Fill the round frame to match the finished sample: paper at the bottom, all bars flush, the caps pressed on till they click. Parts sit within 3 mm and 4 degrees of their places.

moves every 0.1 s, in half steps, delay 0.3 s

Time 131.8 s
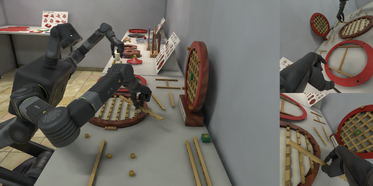C525 R499612469504600504560495580002t516535625i516557626m506545563r490543556l478542551e444590383 L465596614513598488427518566041t515492624i515415626m506456574r490460566l479461560e386603635

R414506589501438502500e543510546
R417518585501440502500e543514550
R433536568501452502500
R457550544500470500500
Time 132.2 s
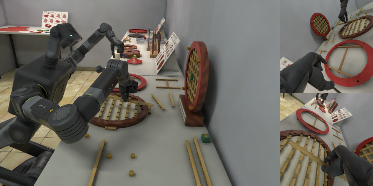C525 R482613486502600504523495597002t516535625i516557626m506545563r490543556l478542551e451590390 L465596614513598488427518566041t515492624i515415626m506456574r490460566l479461560e386604635

R478552518500486500500
R493536504
R497516499
hold
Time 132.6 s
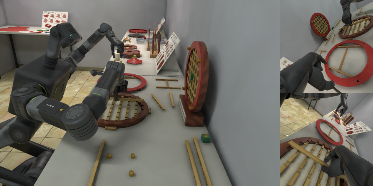C525 R475621494501600504504496600002t516535625i516557626m506545563r490543556l478542551e455595396 L465596614513598488427518566041t515492624i515415626m506456574r490460566l479461560e386603635

hold
hold
Rl501499501
hold
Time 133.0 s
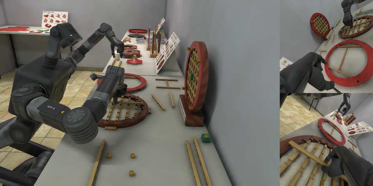C525 R474623494500600504504496600002t516535625i516557626m506545563r490543556l479541552e455597396 L465596614513598488427518566041t515492624i515415626m506456574r490460566l479461560e386603635

hold
Rl501499501
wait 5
R499500498
R503502496501502497500
R502506495
R500508496
R496510497
R497510499
